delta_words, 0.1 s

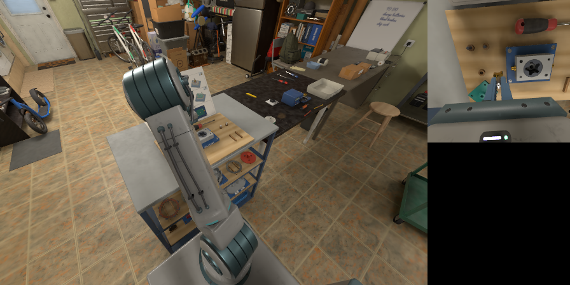R -129 540 592, 0 100 0, 80 0 61, 9. Base. Camera 643, 0 70 71, 100 0 0

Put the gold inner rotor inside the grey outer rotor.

R right 33 up 8 away 30 cw 3 close 8 B500500500
